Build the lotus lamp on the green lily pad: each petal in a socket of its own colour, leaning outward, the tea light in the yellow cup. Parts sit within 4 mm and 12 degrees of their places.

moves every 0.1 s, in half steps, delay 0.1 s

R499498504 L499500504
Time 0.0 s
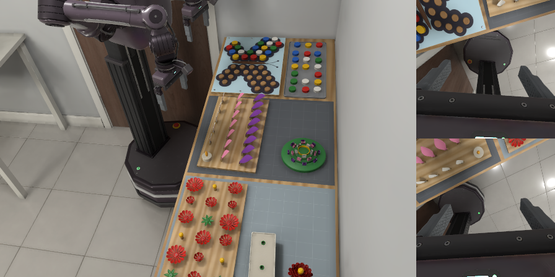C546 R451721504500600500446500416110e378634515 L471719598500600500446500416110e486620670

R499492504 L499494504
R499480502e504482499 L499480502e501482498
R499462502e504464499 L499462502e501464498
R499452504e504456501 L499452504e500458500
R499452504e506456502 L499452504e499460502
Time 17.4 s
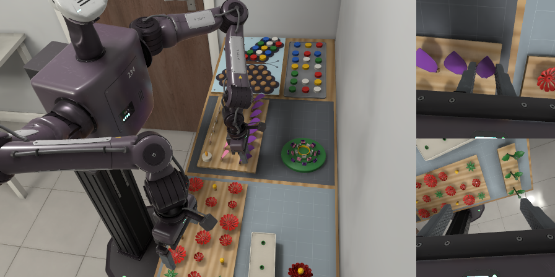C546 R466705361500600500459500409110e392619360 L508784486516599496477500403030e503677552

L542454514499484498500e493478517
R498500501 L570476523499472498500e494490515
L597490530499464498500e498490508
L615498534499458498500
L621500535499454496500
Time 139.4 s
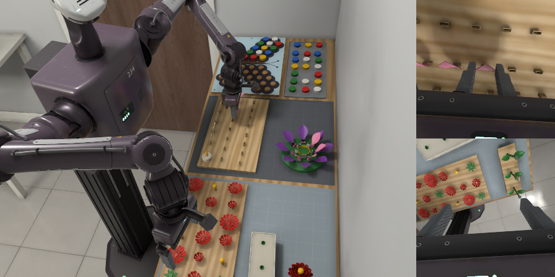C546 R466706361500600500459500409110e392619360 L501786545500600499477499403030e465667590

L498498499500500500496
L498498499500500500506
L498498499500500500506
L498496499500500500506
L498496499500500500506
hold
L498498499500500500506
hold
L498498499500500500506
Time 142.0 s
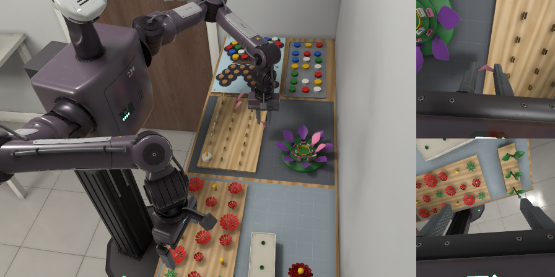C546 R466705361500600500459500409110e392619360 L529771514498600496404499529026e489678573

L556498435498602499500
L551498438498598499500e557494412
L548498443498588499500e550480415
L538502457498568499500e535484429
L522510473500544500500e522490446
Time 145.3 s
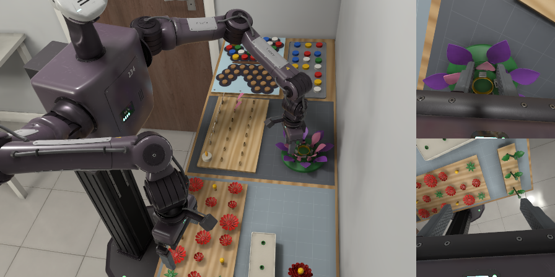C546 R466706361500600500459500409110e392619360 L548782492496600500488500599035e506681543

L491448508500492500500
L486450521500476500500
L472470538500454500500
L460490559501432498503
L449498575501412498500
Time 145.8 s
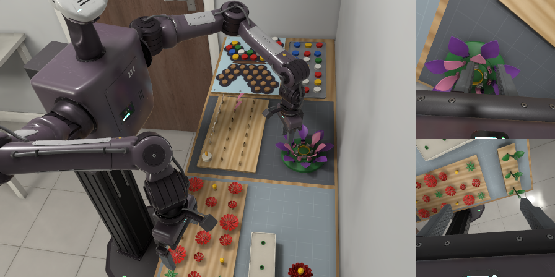C546 R466706360500600500459500409110e392619360 L545772497496600499468500595035e504677552

L445500582500400500500e447496580
L442500583500398500500e442488577
L440500583502398501500e438488571
L442498583502398501500e435482564
L442498583502398501500
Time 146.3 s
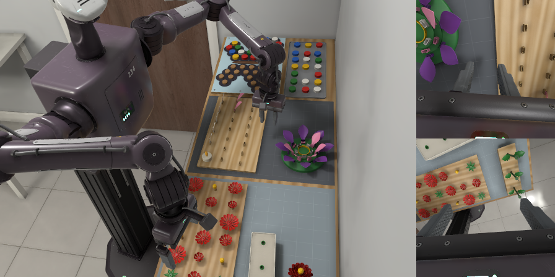C546 R466705361500600500459500409110e392619360 L530772519500600498405500531038e487675575

L442500583502398501500
L442500585501398502500
L442498583499398502500
L443500581500400500500
L446500578502404501500
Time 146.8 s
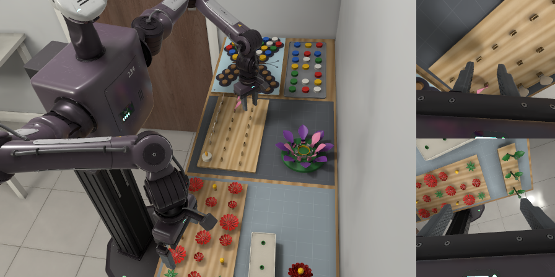C546 R466705361500600500459500409110e392619360 L514772543501600499422500438038e466668589

L454506564501422502500
L466520544499446502500
L483524524500468500500e486504504
L493520510500486500500e504510499
L498512501
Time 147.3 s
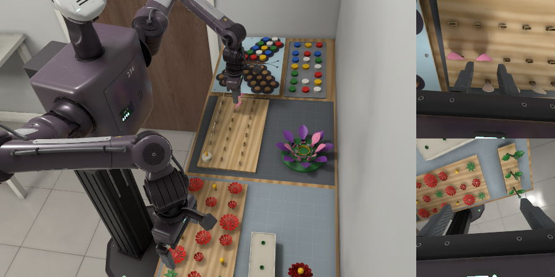C546 R466706361500600500459500409110e392619360 L504775558500600500475500403038e454663593

hold
hold
L498498499
hold
L498502499
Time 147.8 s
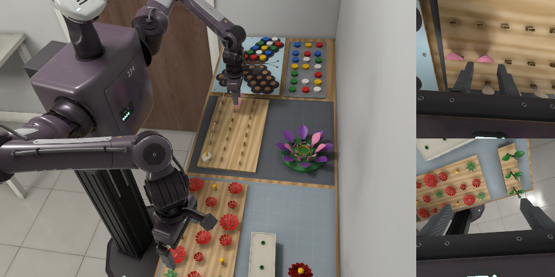C546 R466705361500600500459500409110e392619360 L503777558500600499477500403038e454664593

L500510500
L500518500502500501500
L498524499
L498526499
L498522499
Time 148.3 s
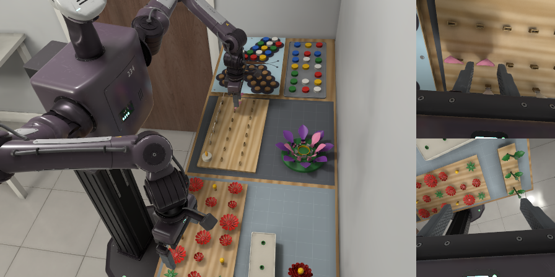C546 R466705361500600500459500409110e392619360 L504781558500600500476500403038e457665592

L498516499500500500496
L498510499
hold
hold
hold
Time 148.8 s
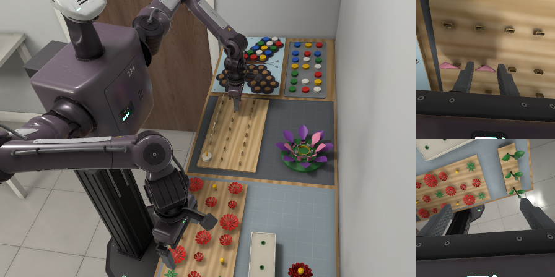C546 R466705361500600500459500409110e392619360 L504786558499600500477500403037e460666592

L498498499501500498496
hold
L498498499500500500496
hold
L498498499500500500496
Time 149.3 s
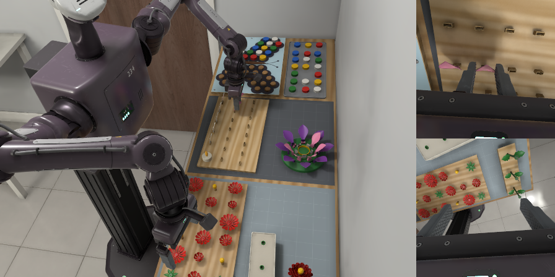C546 R466705361500600500459500409110e392619360 L504786558500600500477500403030e460666592

L498496499500500500506
L498496499500500500506
L498498501500500500506
L498498501500500500506
hold
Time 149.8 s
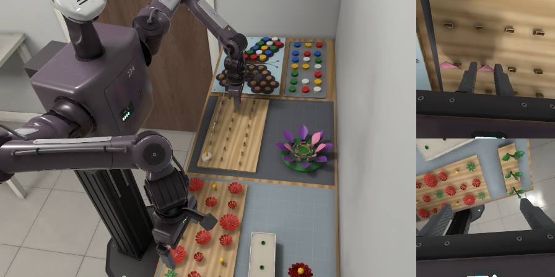C546 R466705361500600500459500409110e392619360 L504785558500600500476500403027e460666592

L496498499500500500506
hold
L498498499
L498498499500500500506
L498492499
L498482499
L499462498501502498500
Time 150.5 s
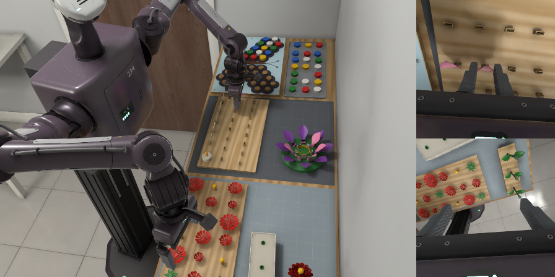C546 R466705361500600500459500409110e392619360 L504785558499600500476500403026e459665592

L502436494501508498500
L508436488500524500500
L520458475500548500500
L532480461498572499500
L541492452498590499500
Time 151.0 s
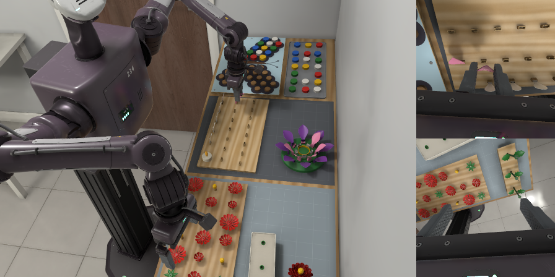C546 R466705361500600500459500409110e392619360 L506772555501600500457500410026e455663593

L545498446501602498500
L545498444499604498500
L543498444498604499500
L543498444498606499500
L545498444498606499500
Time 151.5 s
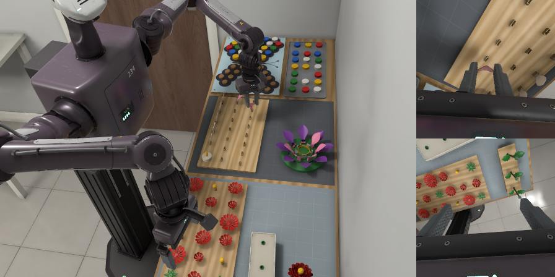C546 R466706361500600500459500409110e392619360 L519771541500600498402500483026e470669587

L545498446498606499500
L545498446498606499500e558516457
L545498444498606499500e561510449
L545496446500606500500
L542498448500606500500
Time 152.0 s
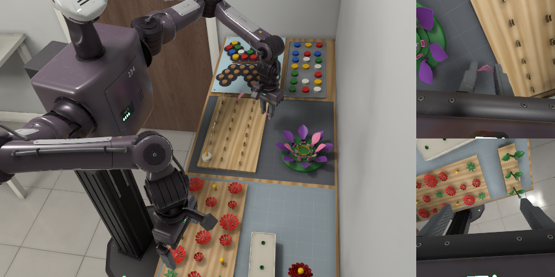C546 R466706361500600500459500409110e392619360 L533771525497600497434500575026e486675576

L543498446500606500500
L545498446499606502500
L544498448499602502500e548496427
L541498452500598500500e547482424
L535502460500582500500e534484435
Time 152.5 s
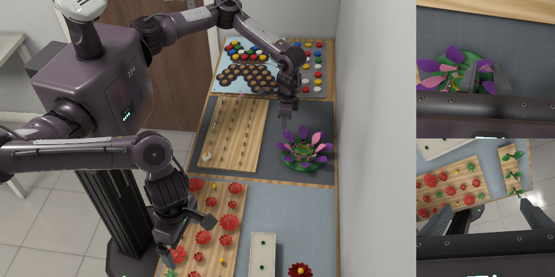C546 R466706361500600500459500409110e392619360 L546771511494600501529500596026e500676558

L523508471500558500500e523496448
L511512484501534498500e511502470
L504510495501514498500
L499506502
L498502501
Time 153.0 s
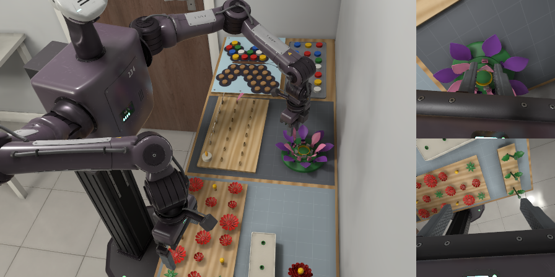C546 R466705361500600500459500409110e391619360 L552773504496600505571499571026e506674547

hold
hold
L498506501498500499500
L498516501497502497500
L498520501
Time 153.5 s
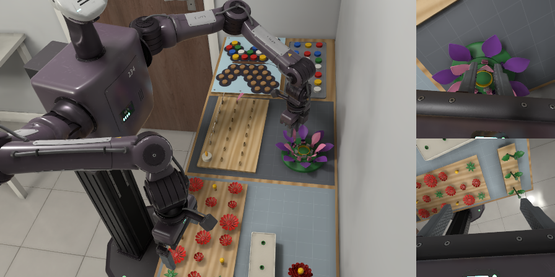C546 R466706361500600500459500409110e392619360 L552775504496600504571500571026e506675547

L498522501499500498500
L498520499
L498516499
L498512501
L498510501
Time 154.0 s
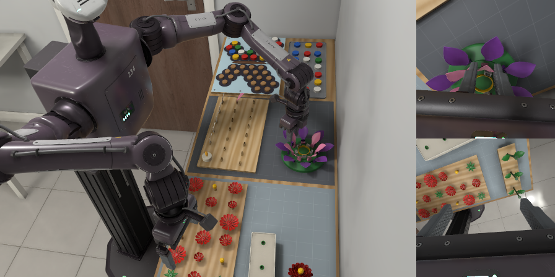C546 R466706361500600500459500409110e392619360 L552781504498600503571500571026e506677547

L498508499
L498504501
L498502501
hold
hold
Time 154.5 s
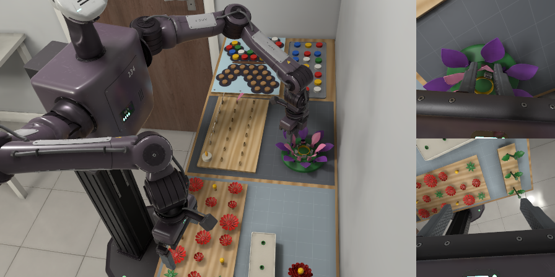C546 R466706361500600500459500409110e392619360 L552783504498600503571499571026e506678547

L498498501500500500510
L498498501500500500509
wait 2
L498496501
L498486501
L495472503500496500500
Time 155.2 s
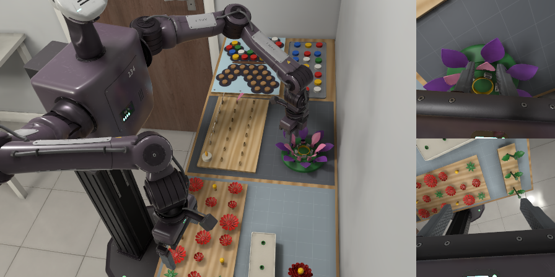C546 R466706361500600500459500409110e392619360 L552782504498600503571500571035e506678547

L491454510498484499500
L484444520498468499500
L472460538500444500500
L465482550500420500503
L458496559500408500500
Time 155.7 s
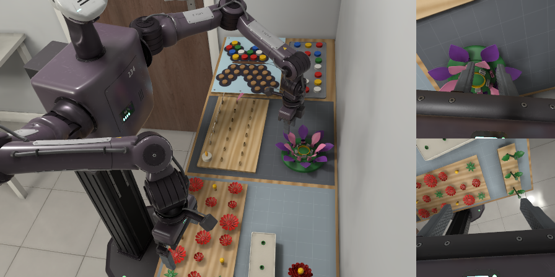C546 R466706361500600500459500409110e392619360 L549772508498600502550500586035e502675556

L457498562500402500500
L456500564500400500500
L457500562500400500500
L457498562500400500500
L456498564501400498500
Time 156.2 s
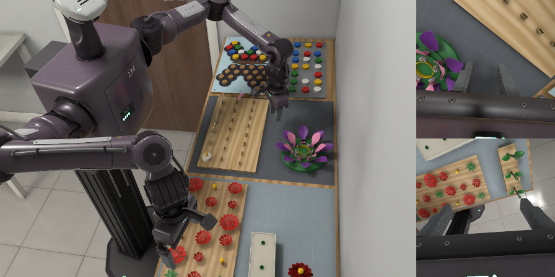C546 R466705361500600500459500409110e392619360 L537772526497600499460500592038e489675573

L457498562501400498500
L457500562500398500500
L457500562500398500500
L454498564502400501500
L456498564501400502500
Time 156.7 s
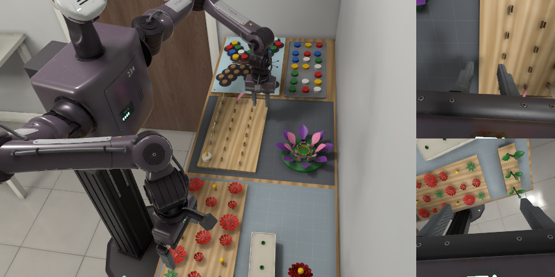C546 R466705361500600500459500409110e392619360 L525772543500600498402500518038e473670586

L457498562500400500500e447486526
L455500562500400500500e443490523
L457498562500402500500e447490518
L457498560501406502500e452490513
L462502553501414502500
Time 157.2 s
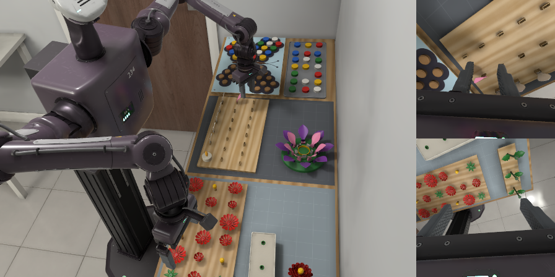C546 R466705361500600500459500409110e392619361 L514771561501600499429500429038e456666593

L471514542500434500500
L481524528500456500500
L490522514500478500500
L496516501500494500500
L496508499
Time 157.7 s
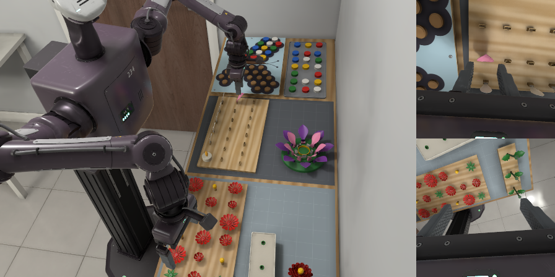C546 R466705361500600500459500409110e392619361 L507776571500600499476499403038e450664594

hold
hold
hold
hold
L498506499
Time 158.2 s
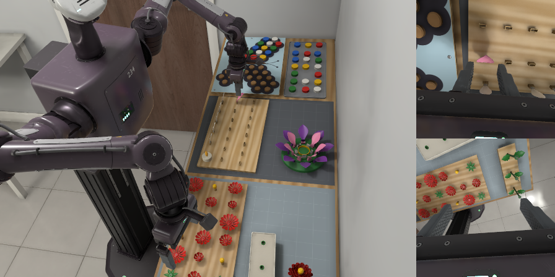C546 R466705361500600500459500409110e392619360 L507777571500600500476500403038e451664594

L498516499
L498524499
L498526499
L498522499
L498518499502500501496
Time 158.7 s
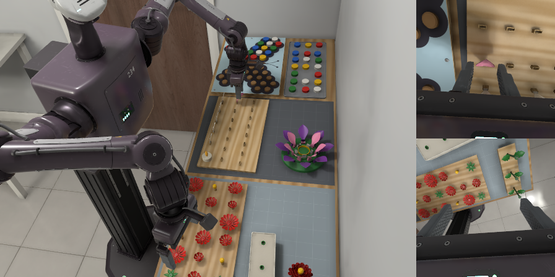C546 R466705361500600500459500409110e392619361 L507783572500600500476500403038e454665593

L498512499
L498506499501498498500
L498502499501500498496
L496500499500500500500
L496498499500500500496
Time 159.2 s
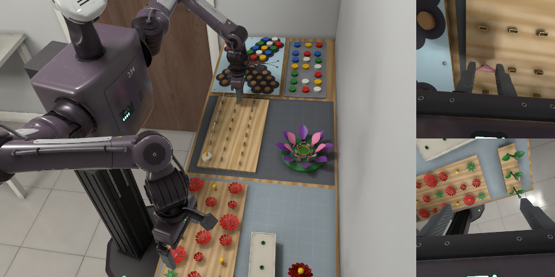C546 R466705361500600500459500409110e392619360 L507786571500600500477500403031e456666593

hold
L498498499500500500496
L498498499500500500506
L498498499500500500506
L498498499500500500506
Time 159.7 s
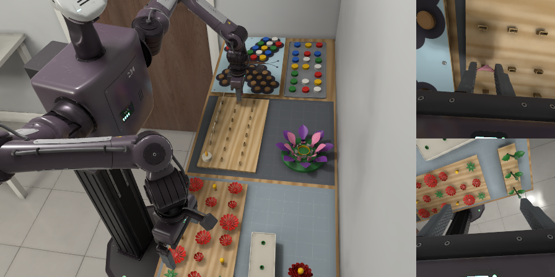C546 R466705361500600500459500409110e392619360 L507786571500600500477500403027e456666593

L498496499500500500506
hold
L498496499500500500506
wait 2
L498498499501500498506
hold
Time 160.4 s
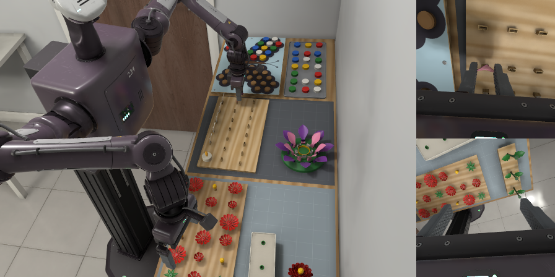C546 R466705361500600500459500409110e392619360 L507785571500600500477500403026e456666593

hold
L498488499
L498472499
L499448498500506500500
L502432492500516500500e469496508
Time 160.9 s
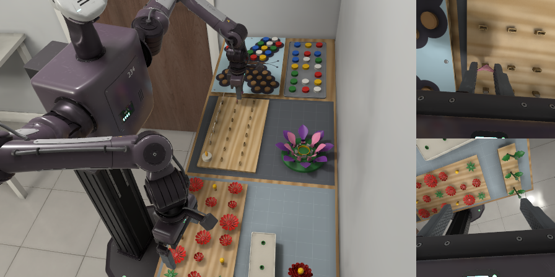C546 R466705361500600500459500409110e392619361 L507782572500600500477500403026e454665593

L514446481500536500500
L526468468500560500500
L534488456500584500500
L540496449498600499500
L542498448498606499500
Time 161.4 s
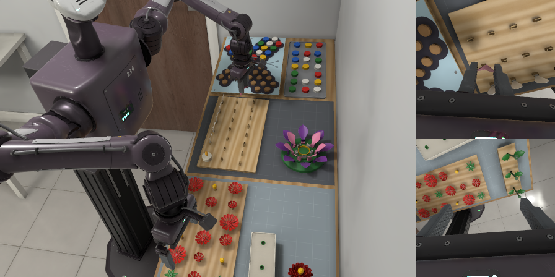C546 R466705361500600500459500409110e392619360 L513771565501600500436500423026e454665593

L542498448499606498500
L542498448499606498500
L542498448500608500500
L541498445500608500500
L543498446498608499500
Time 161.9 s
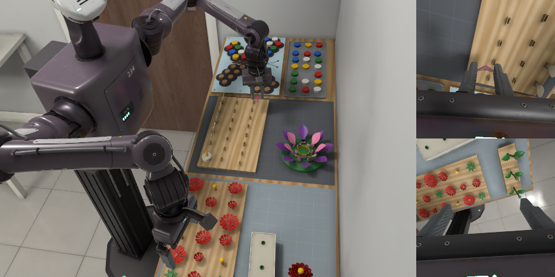C546 R466705361500600500459500409110e392619360 L525771550499600498401500516026e470669588

L542498448498606499500
L542498448500606500500e560512457
L542498450500608500500
L544496448500608500500
L540498447499608502500
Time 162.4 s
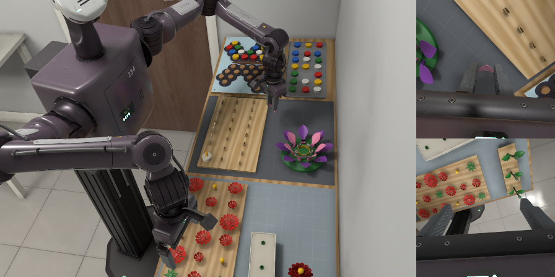C546 R466706361500600500459500409110e392619360 L538771536497600499464500593026e485673577

L542498450500608500500
L542498450500608500500
L542498450500608500500e551494432
L544498448500608500500
L544496448500608500500
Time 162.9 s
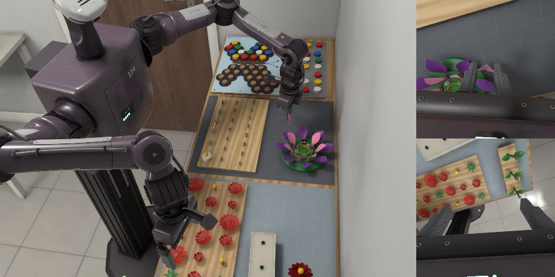C546 R466705361500600500459500409110e392619360 L552771520496600503570500571026e501674557

L541498452502604499500
L538498457502594499500
L526504468500570500500
L516510480500546500500
L507512490501524498500
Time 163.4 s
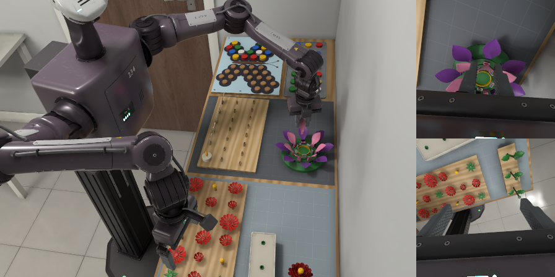C546 R466706360500600500459500409110e392619360 L562771509500600506600500500026e507673545

L501510498
hold
L498500501
hold
hold
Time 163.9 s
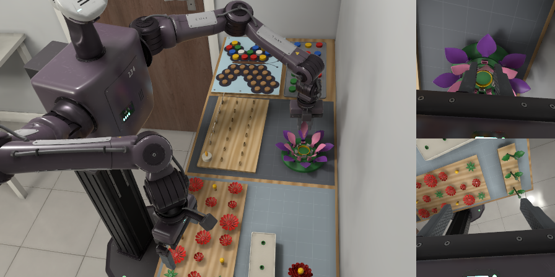C546 R466705361500600500459500409110e391619360 L563774508501600506599500489026e508674543

L498506499498502501500
L498516499496502501500
L498520501496500499500
L498522501496500499500
L498518501
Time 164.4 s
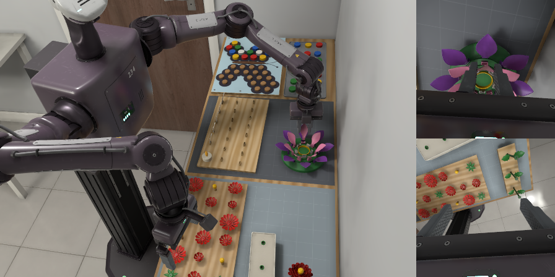C546 R466706361500600500459500409110e392619360 L563778507501600504599499488026e507675543

L496516501
L496514499
L498510499
L498506501
L498504501
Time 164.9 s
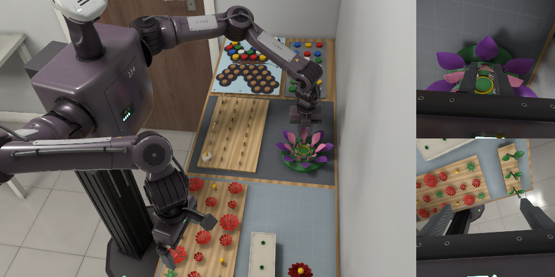C546 R466706361500600500459500409110e392619360 L563782507501600503599499488026e507678542

L498502501
hold
hold
L498498501500500500510
L498498501500500500509
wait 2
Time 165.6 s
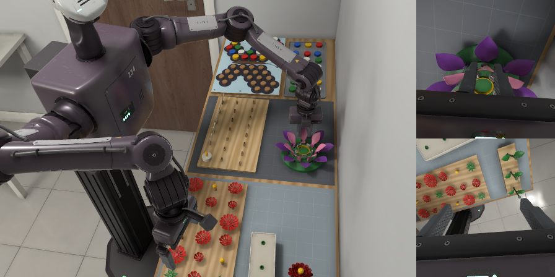C546 R466706361500600500459500409110e391619360 L563783508501600503599500488026e507678542

hold
hold
L498496499
L498486499
L496472501
L493454502500494500500
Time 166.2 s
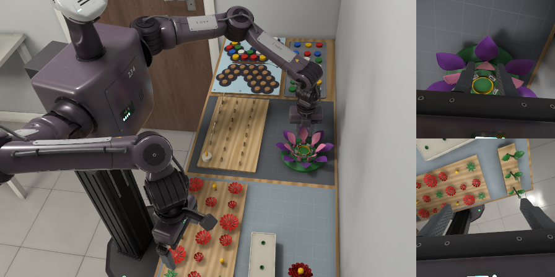C546 R466706361500600500459500409110e392619360 L563782507501600503599499488035e507678542

L487444502500486500500
L472460502500464500500
L457482504500438500500
L442494506500416500500
L431498507499400502500e477506543
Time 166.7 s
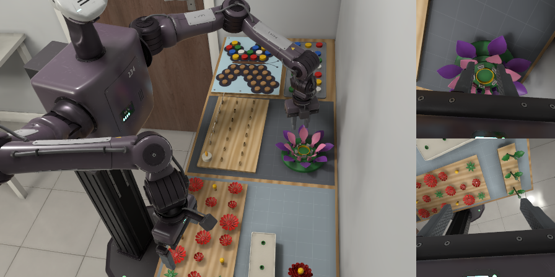C546 R466706361500600500459500409110e391619360 L558772508500600503599499516035e505674550

L427498508498394501500e477506543
L426498505500392500500e476508541
L426500505500392500500e474506540
L427500506500392500500
L429498506500390500500
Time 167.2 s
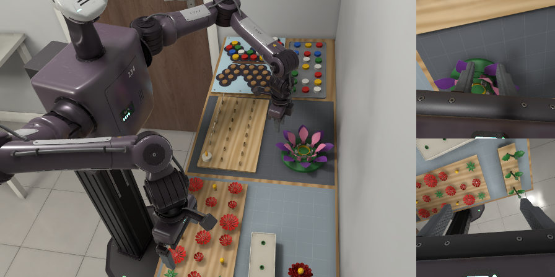C546 R466706361500600500459500409110e392619360 L536771510498600501530500595035e496676565

L427498506500390500500
L427500506500392500500
L427500506500392500500
L427500508500392500500
L427498508500392500500
